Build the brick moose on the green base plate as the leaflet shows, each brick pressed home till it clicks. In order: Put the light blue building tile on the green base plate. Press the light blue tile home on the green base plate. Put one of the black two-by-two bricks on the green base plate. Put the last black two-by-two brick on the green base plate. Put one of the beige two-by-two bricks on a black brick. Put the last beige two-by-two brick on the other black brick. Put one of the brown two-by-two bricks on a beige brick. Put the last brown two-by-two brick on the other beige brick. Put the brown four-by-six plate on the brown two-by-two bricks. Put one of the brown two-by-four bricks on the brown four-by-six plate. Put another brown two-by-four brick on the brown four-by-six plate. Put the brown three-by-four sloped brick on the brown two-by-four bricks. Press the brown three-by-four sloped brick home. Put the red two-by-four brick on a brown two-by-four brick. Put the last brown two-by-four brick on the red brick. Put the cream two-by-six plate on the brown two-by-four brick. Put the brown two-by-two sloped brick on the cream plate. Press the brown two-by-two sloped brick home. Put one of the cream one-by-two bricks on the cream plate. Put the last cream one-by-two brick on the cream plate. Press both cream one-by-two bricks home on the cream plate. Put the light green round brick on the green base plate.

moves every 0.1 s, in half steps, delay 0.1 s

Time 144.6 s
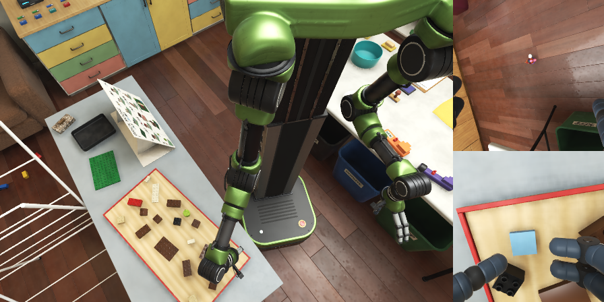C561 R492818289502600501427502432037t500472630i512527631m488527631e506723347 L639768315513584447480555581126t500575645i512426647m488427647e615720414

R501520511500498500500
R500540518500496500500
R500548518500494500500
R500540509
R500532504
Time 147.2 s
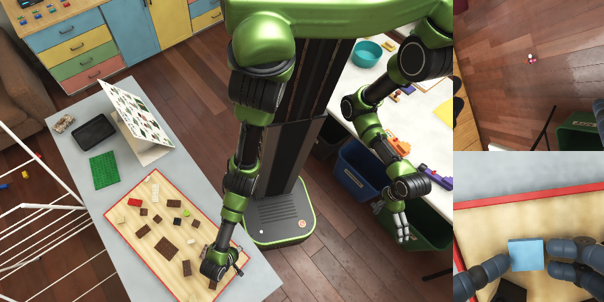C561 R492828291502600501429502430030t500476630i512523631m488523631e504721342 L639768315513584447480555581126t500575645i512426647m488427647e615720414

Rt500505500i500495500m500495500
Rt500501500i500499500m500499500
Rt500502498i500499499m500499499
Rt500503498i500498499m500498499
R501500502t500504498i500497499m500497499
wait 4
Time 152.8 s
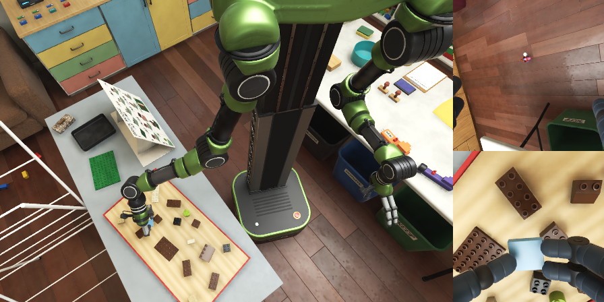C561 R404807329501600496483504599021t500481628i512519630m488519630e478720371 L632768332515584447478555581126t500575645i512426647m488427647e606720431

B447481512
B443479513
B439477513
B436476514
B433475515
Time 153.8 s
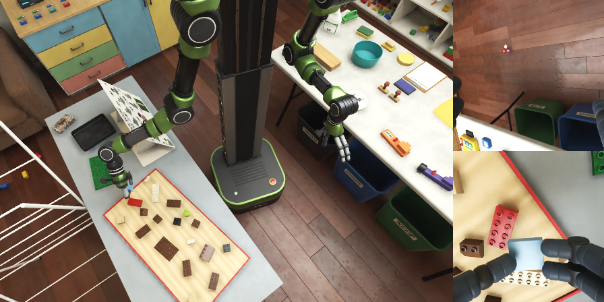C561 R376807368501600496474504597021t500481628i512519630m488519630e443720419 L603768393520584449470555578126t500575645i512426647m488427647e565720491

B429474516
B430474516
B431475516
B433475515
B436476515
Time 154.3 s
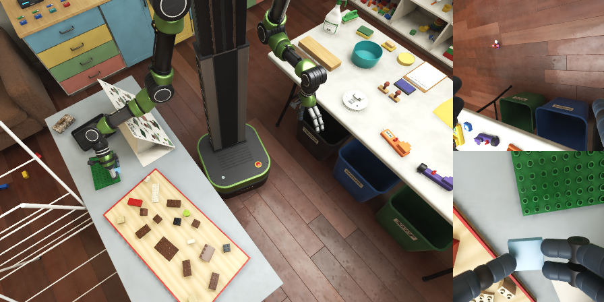C561 R355807392502600496468504595021t500481628i512519630m488519630e421720445 L580768432523584450465555576126t500575645i512426647m488427647e539720524

B440477514
B444479513
B448481511
B452483511
B457484510
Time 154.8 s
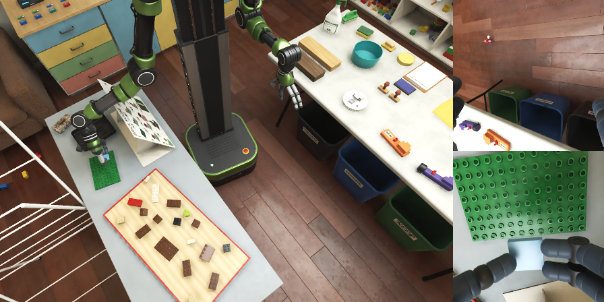C561 R338807410502600496464504593021t500481628i512519630m488519630e402720466 L561768461525583451462555574126t500575645i512426647m488427647e515720551

B462486509
B468489507
B474491506
B480493504
B486495503
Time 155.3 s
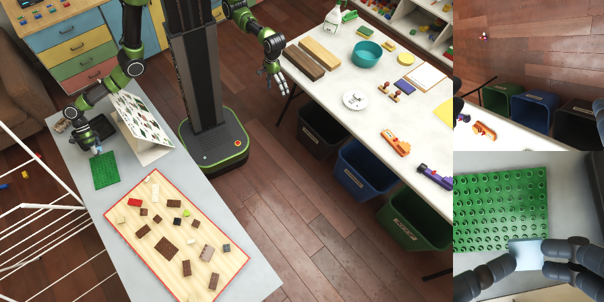C561 R328807421502600496461504592021t500481628i512519630m488519630e390720478 L549767478527583452460555573126t500575645i512426647m488427647e500720566

B493497502
hold
hold
hold
hold
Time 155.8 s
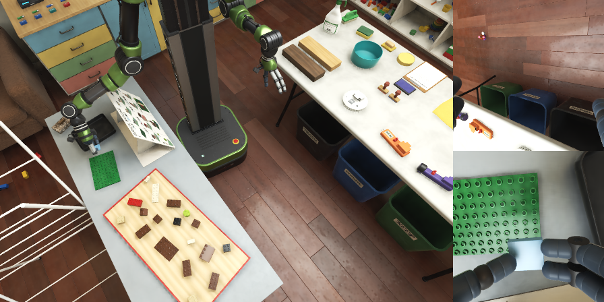C561 R326807422502600497460504592021t500481628i512519630m488519630e387720480 L546768481527584452459555573126t500575645i512426647m488427647e497720569

hold
hold
R521512514
R540528524
R548554527500502500500
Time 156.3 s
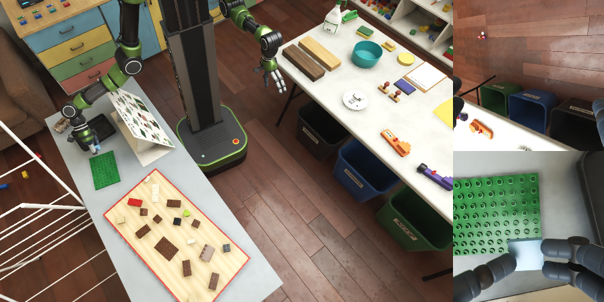C561 R326808422502600497460504592021t500481628i512519630m488519630e387720480 L546768481527584452459555573126t500575645i512426647m488427647e497720569

R539566522
R524566515
R511556508
R502538504
R501526502
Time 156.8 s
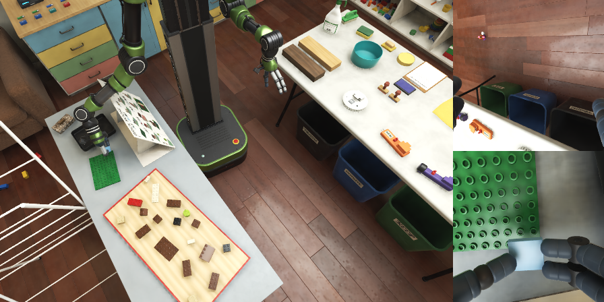C561 R333820426502600497461504592021t500481628i512519630m488519630e389721482 L547768480527584452459555573126t500575645i512426647m488427647e497720569

R501516502
R503512501
R504508503
R502506504
R501502502
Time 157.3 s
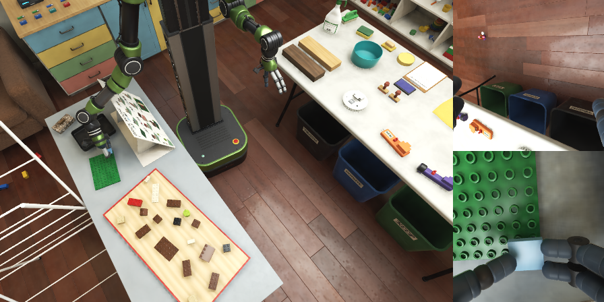C561 R333825426502600497461504592021t500481628i512519630m488519630e386720480 L546768480527584452459555573126t500575645i512426647m488427647e497720569

hold
hold
R500500500
R499502498
R499508498
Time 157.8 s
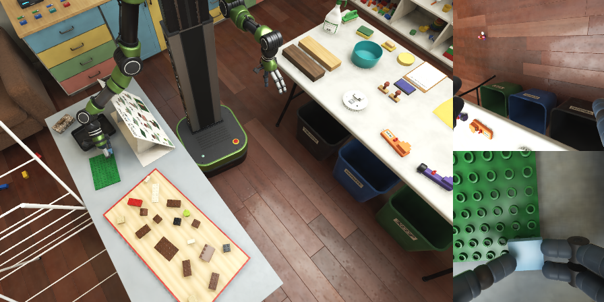C561 R333825426502600497461504592021t500481628i512519630m488519630e386720480 L546768480527584452459555573126t500575645i512426647m488427647e497720569

R500512500
R501516502
R501516502
hold
hold
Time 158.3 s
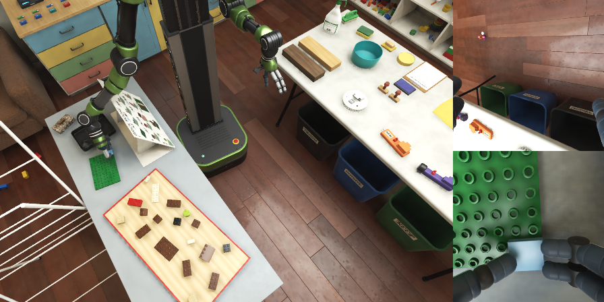C561 R333828426502600497461504592021t500481628i512519630m488519630e383718478 L546768480527584452459555573126t500575645i512426647m488427647e497720569

R501506502
R503506501501500502500
hold
hold
hold
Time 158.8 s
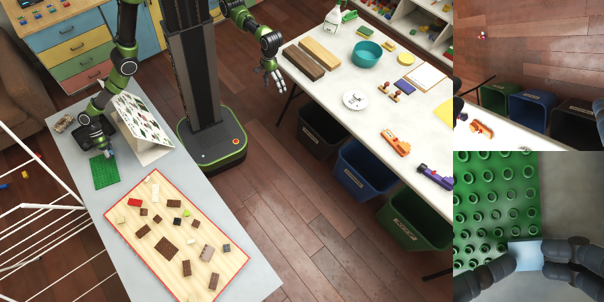C561 R333828426501600497461504592021t500481628i512519630m488519630e383718478 L547768481527584452459555573126t500575645i512426647m488427647e497720569

R501502502t500502499i500499500m500499500
R501500502t500500501i500499500m500499500
R501498502t500498500i500502500m500502500
Rt500497500i500503500m500503500
hold
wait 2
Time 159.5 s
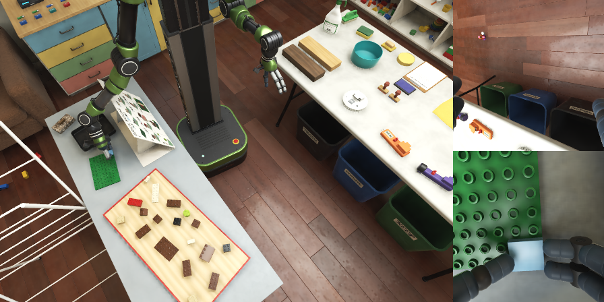C561 R333828426501600497461503592026t500478628i512522630m488522630e383719478 L546768480527584452459555573126t500575645i512426647m488427647e497720569

Rt500499501
R501494502
R501484502t500499501
R498480508
R492482523505500502500
R488490529509500504500
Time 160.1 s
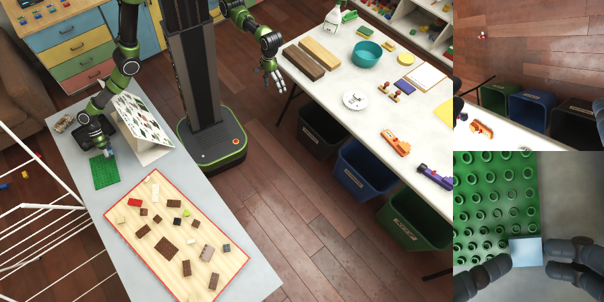C561 R333826426501600497461503592028t500477629i512522630m488522630e385719479 L546768480527584452459555573126t500575645i512426647m488427647e497720569

R489496526
R495502516
R498506508503500501500
R500510504
R501512502
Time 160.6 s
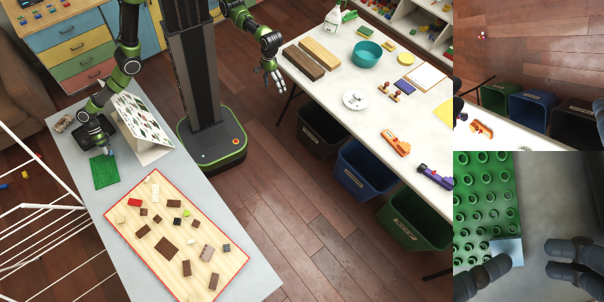C561 R331826430499600501461499592028t500477629i512522630m488522630e386720480 L546768480527584452459555573126t500575645i512426647m488427647e497720569

R501512502
R500512500
R501514502t500499501
R502518504
R502518504t500498502
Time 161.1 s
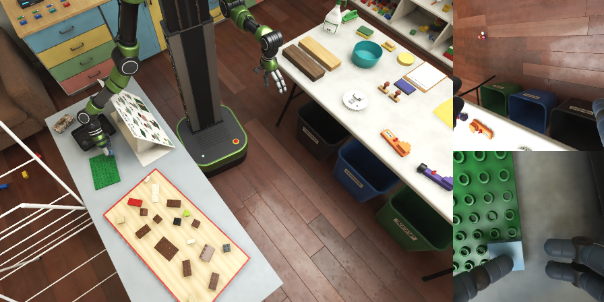C561 R331828430499600501461499592027t500478628i512522630m488522630e384719479 L547768481527584452459555573126t500575645i512426647m488427647e497720569

Rt500497503
Rt500496504
hold
Rt500495505
Rt500494505
Rt500494506
R500508504t500493506
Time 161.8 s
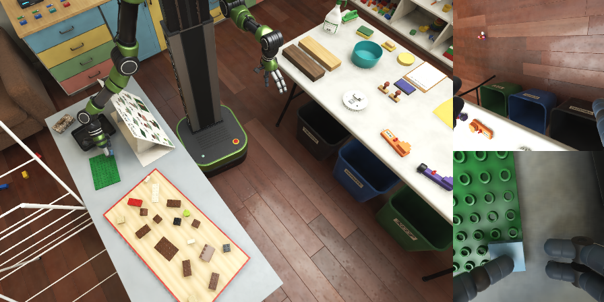C561 R331828430499600500461500592026t500479627i512522630m488522630e383718478 L547768481527584452459555573126t500575645i512426647m488427647e497720569

R500502504t500493506
R501494502t500493506
R501488502
R503482501t500494504
R503478501
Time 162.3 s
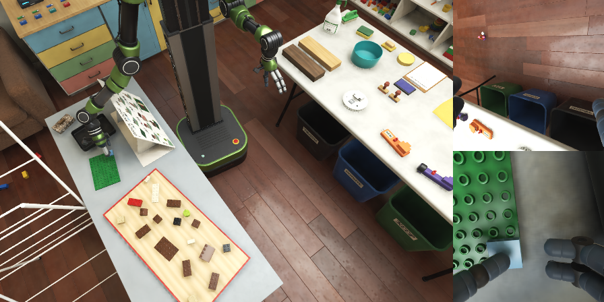C561 R331827431499600501461499592030t500475632i512522630m488522630e385719480 L546768481527584452459555573126t500575645i512426647m488427647e497720569

R501476502t500501499
R508476498501498497500t500504496
R535476472503490489500t500505496
R571476442507478478500
R605470417512464471500
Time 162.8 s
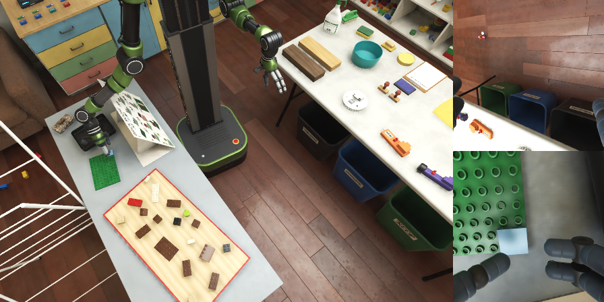C561 R334822428502600502458499591030t500475630i512522630m488522630e388720481 L546768481527584452459555573126t500575645i512426647m488427647e497720569

R628464407516454467500
R642458409520446469500
R648452412521438475500
R650452420519426488500
R649454428512414498500
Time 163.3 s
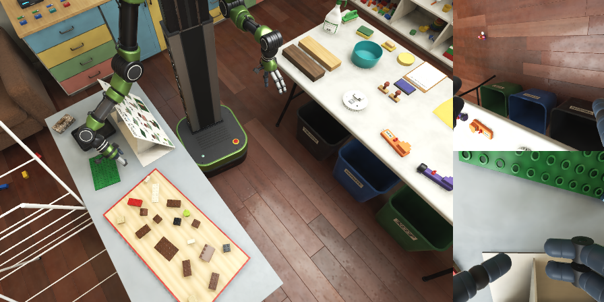C561 R362814409518596520428499570029t500476630i512522630m488522630e388718469 L546768480527584452459555573126t500575645i512426647m488427647e497720569

R635462438503406510500
R618472449495402516500
R603480464488402520500
R601488476485402519500
R613494492488404515500
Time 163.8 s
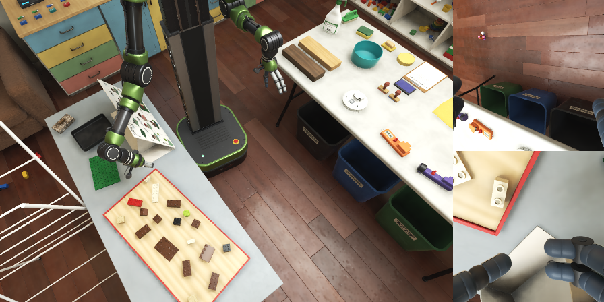C561 R387808397491597524401489508029t500476630i512522630m488522630e399717460 L547768480527584452459555573126t500575645i512426647m488427647e497720569

R634500501490410510500
R652512510490432498500
R661524510490460485500
R654532500488492473500
R638534490487516466500
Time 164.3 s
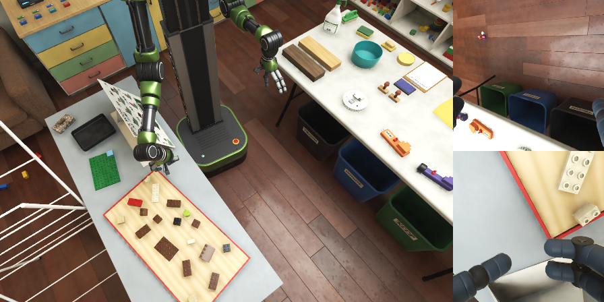C561 R416810397481598508410486459029t500476630i512522630m488522630e411720465 L547768480527584452459555573126t500575645i512426647m488427647e497720569

R608528481487530466500
R577520479487534471500
R543512484491526480500
R519504492
hold
